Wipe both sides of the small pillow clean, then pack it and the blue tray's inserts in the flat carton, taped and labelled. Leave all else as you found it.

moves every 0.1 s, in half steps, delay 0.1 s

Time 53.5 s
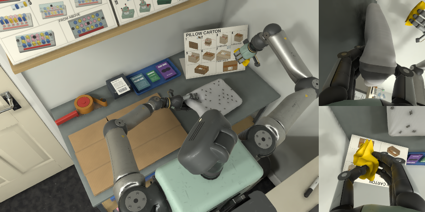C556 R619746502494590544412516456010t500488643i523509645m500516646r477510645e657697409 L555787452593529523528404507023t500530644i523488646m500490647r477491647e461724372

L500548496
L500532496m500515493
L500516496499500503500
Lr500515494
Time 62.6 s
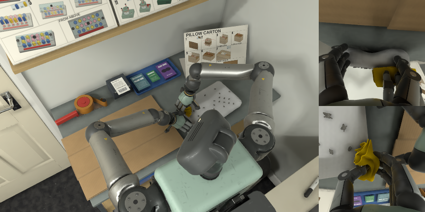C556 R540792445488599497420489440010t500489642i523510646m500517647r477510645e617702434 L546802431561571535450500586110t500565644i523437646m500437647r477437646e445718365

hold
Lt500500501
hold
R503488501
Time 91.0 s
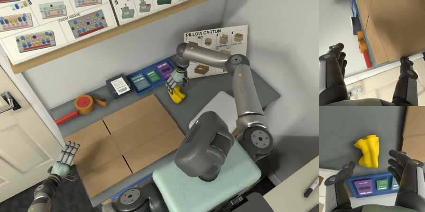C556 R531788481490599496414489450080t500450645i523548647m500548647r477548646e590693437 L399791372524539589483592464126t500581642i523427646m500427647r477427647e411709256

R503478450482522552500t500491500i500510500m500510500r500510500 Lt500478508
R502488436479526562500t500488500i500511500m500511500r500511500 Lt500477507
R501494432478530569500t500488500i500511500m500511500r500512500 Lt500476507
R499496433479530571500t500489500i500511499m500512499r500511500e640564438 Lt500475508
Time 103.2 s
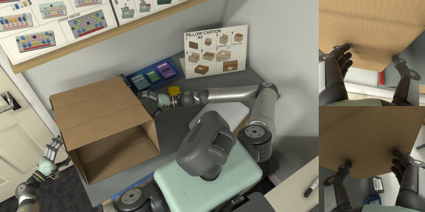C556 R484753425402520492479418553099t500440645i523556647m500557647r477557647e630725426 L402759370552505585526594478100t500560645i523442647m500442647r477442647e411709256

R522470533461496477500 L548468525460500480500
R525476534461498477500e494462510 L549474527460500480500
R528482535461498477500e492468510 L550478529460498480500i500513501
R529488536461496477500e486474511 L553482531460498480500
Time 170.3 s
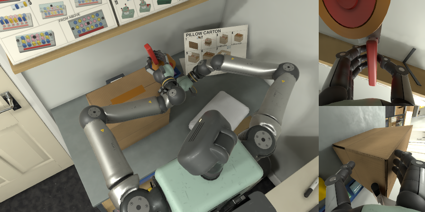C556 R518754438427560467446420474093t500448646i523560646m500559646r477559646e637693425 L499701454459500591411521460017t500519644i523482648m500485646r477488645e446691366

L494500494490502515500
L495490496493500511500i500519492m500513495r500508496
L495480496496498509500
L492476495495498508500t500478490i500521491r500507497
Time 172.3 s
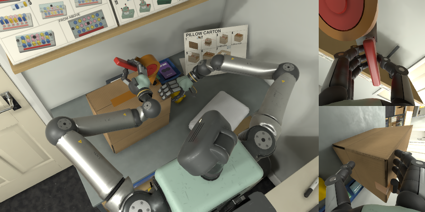C556 R518755438427560467446420474093t500448646i523560645m500559646r477559646e637693425 L472698437459496591418545465017t500519644i523479648m500485646r477489645e427677346

L437510456499498498500e461490439
L434510456500498500500e462488432
L434510456500500500500e463496431
L436510455500500500500e466498427
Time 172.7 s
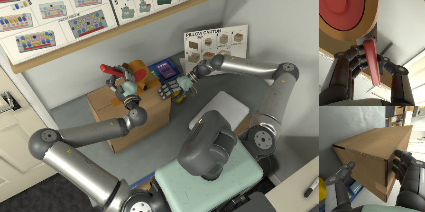C556 R518755438427560467446420474093t500448646i523560645m500559646r477559646e637693425 L457699427459496591420549466017t500519644i523479648m500485646r477489645e417673329

L437512456500498500500
L437512456500498500500
L438512458500500500500i500524490r500503499
L438514458500500500500e456568407
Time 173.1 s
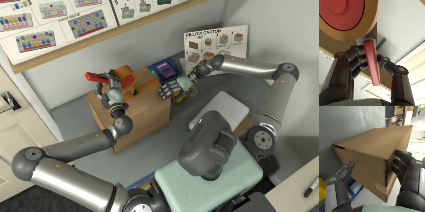C556 R518755438427560467446420474093t500448646i523560646m500559646r477559646e637693425 L446700419458495591421552467017t500519644i523479648m500485646r477489645e412672317

L436514459500498500500e455596394
L435514457500498500500e470592383
L438514458500500500500e485572381
R502512496 L440516459500500500500e499552393
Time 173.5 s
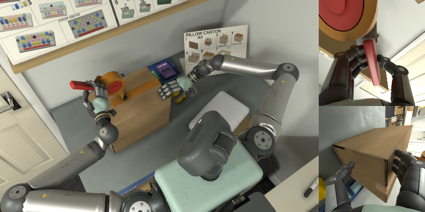C556 R518754438427560467446420474093t500448646i523560646m500559646r477559646e637693425 L431702409458494590424556468017t500519644i523479648m500485646r477489645e404693288

L441518460501500497500
L442518462501500497500
L442518462501500497500t500478491i500525489r500502500
L442518462501500497500
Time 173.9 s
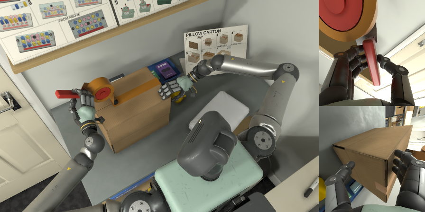C556 R518754438427560467445420474093t500448646i523560646m500559646r477559646e637694425 L420704402457494590427561470017t500519644i523479648m500485646r477489645e405698273

L442518462502500496500
L441520460502498496500
L442520462502498496500
L443520464505500492500
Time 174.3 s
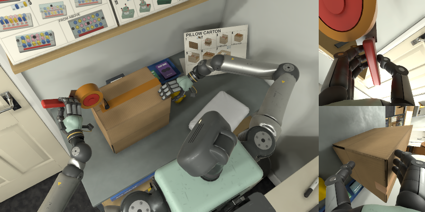C556 R518754438427560467445420474093t500448646i523560646m500559646r477559646e637694425 L408707394456492590431567472017t500519644i523479648m500485646r477489645e410704257

L449528465514500477500
L452538466525498460500
L455542468531496451500
L458540472534496447500
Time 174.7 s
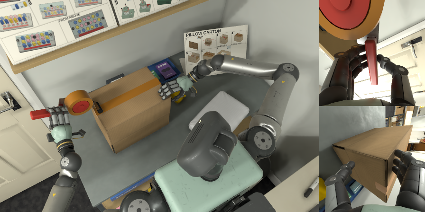C556 R518754438427560467445420474093t500448646i523560645m500559646r477559646e637694425 L395715386452490587455588486017t500520645i523483646m500485646r477487646e415708248

L463540473532498453500e496494505
L463542473528498460500t500477490i500517492r500507497e492492507
L466544474523498468500i500514494r500509497
L470542476518498475500
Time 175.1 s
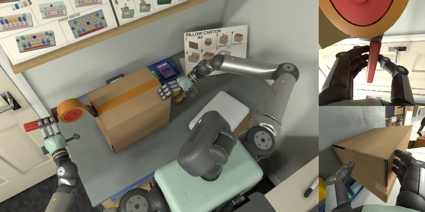C556 R518754438427560467446420474093t500448646i523560645m500559646r477559646e637694425 L387725380448488584485599505016t500520645i523488644m500486646r477484647e415707249

L474542480515498479500i500511496r500512496
L480540486512500481500
L495536496508500486500i500509497m500511496r500513495
L508528502507498491500
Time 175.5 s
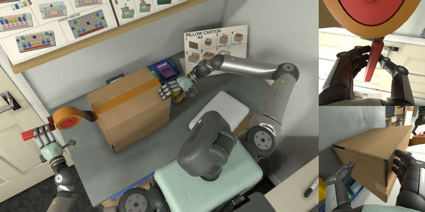C556 R518754438427560467446420474093t500448646i523560645m500559646r477559646e637694425 L382734377446487583496599513017t500520645i523490644m500486646r477483647e414707251

L510522506505498492500
L508512505
hold
hold
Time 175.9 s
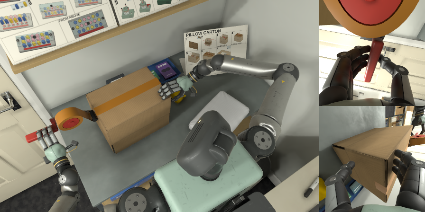C556 R518754438427560467446420474093t500448646i523560645m500559646r477559646e637694425 L384738378445487583499599515017t500520645i523489644m500486646r477483647e411708256

hold
Li500508497r500514494
hold
L503498501
L504498502
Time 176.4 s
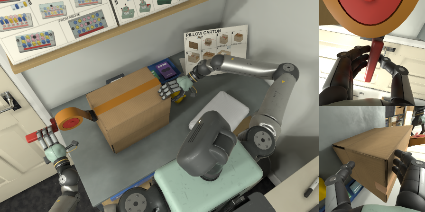C556 R518754438427560467446420474093t500448646i523560645m500559646r477559646e637694425 L384738378445487583499599515017t500520645i523489644m500486646r477484647e411708256

hold
L503496501
hold
Lt500476489i500507498
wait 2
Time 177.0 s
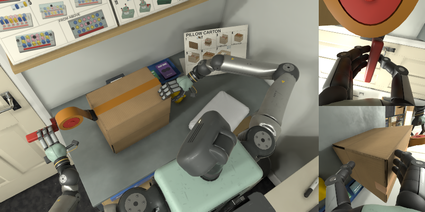C556 R518754438427560467446420474093t500448646i523560645m500559646r477559646e637694425 L384738378445487583499599515017t500520645i523489644m500486646r477483647e411708257

hold
hold
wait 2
L502496499502496492500
L501496497501490486500
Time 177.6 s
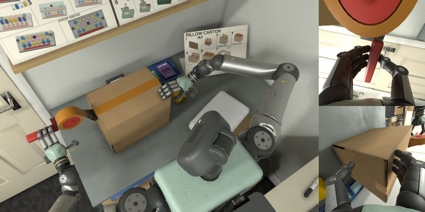C556 R518754438427560467446420474093t500448646i523560645m500559646r477559646e637694425 L384738378445488582500599515017t500520645i523489645m500486646r477483647e411708256

hold
L503496498501498495500i500506498r500515494
hold
hold
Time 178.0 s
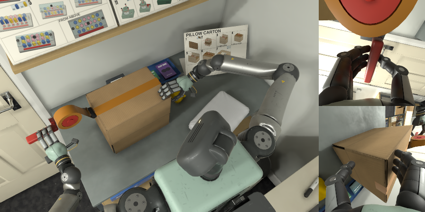C556 R518754438427560467446420474093t500448646i523560645m500559646r477559646e637694425 L384738378441491580504599514017t500520645i523489645m500486646r477483647e411708256

hold
L507498503
L510498506
R502500499500500500500 L502496499
L502496499
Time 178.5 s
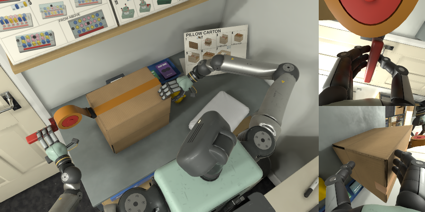C556 R517754438427560467445420474093t500448646i523559645m500559646r477559646e637694425 L384738378440491580504599514017t500520645i523489645m500486646r477483647e411708257

Li500505499
hold
R504504500
hold
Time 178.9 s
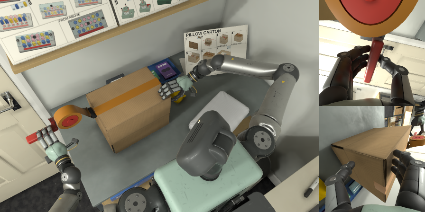C556 R517754438427559467447420474090t500448646i523557646m500557646r477556646e637694424 L384738378441491580504599514017t500520645i523489645m500486646r477483647e411708256

hold
L503498501502500499500
L505498501500500500500
L508496502499500503500
L508496502498500504500
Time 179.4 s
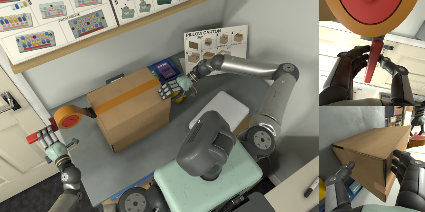C556 R517754438427560467446420474090t500448646i523557646m500556646r477556646e637694424 L384738378441491580503599513017t500520645i523489645m500486646r477483647e411708257

L507498503498500504500
L505500501498500504500
L507502500497500507500
L508504502495500508500
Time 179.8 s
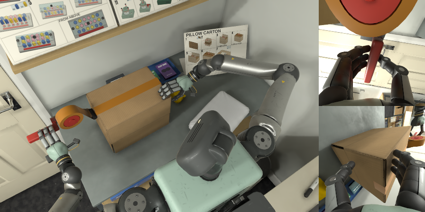C556 R517754438427560467446420474090t500448646i523557646m500556646r477556646e637694424 L385739378441491580498599510017t500520645i523489645m500486646r477483647e411708258

L505506501497500507500
L505508501497500507500
L505508501497500507500
L507508503496500505500
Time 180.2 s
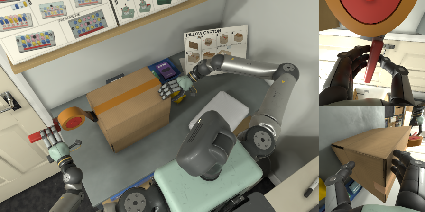C556 R517754438427560467446420474090t500448646i523557646m500556646r477556646e637694424 L386741379442490581491599506017t500520645i523489645m500486646r477483647e410709260

L508510502498500504500
L508510502499500503500
L507506503t500475489i500504499
L505498501500500500500
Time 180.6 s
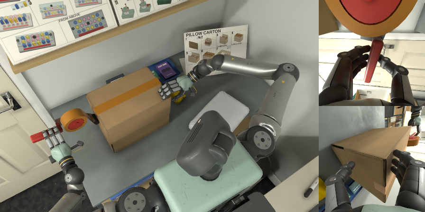C556 R517754438427560467446420474090t500448646i523557646m500556646r477556646e637694424 L387743380443490581487599503017t500520645i523489645m500486646r477483647e409710262

L504496500r500516494
hold
hold
hold
hold
hold
hold
hold
hold
hold
hold
hold
hold
Lt500475488i500503499r500517493
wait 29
Li500502500m500510496r500518492
hold
hold
L495498496504500495500
L483500491506502490500
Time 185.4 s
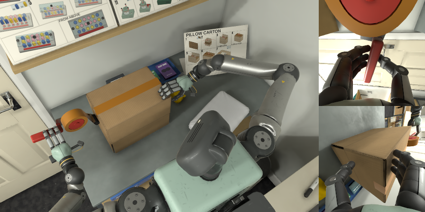C556 R517754438427560467446420474090t500448646i523557646m500556646r477556646e637694424 L387744380443490581487599503017t500520645i523488646m500486646r477483646e409710262

L466494483508506486500
L451484473510508485500
L448462471
L448434471
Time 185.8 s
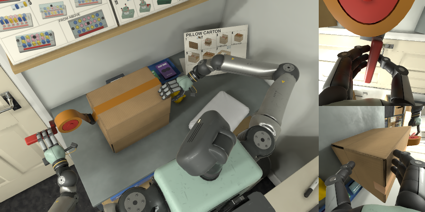C556 R517754438427560467446420474090t500448646i523557646m500556646r477556646e637694424 L380743377445491583494600507017t500520645i523488646m500486646r477484646e412708255

L459446497499494498500
L472484528496486498500
L481528562496480498500i500505498m500511496
L488556586499476498500
